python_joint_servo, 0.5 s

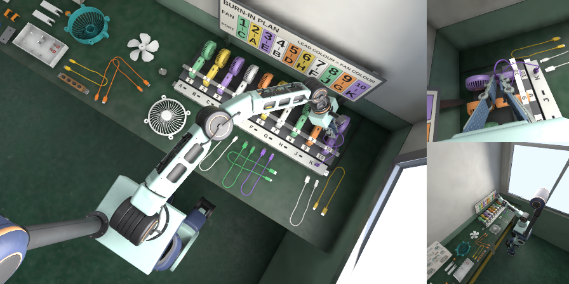R joints 3 79 -57 46 26 54 63, 664 -417 117, 1 -59 -81, -100 -1 -1, 11. Torso joints 373. Base. Camera 200 -174 1232, 16 12 -98, 52 -85 -1
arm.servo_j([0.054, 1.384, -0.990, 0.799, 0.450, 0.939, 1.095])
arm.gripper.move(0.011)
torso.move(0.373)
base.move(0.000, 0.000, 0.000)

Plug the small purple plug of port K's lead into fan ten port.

arm.servo_j([0.055, 1.385, -0.990, 0.797, 0.450, 0.941, 1.095])
arm.gripper.move(0.000)
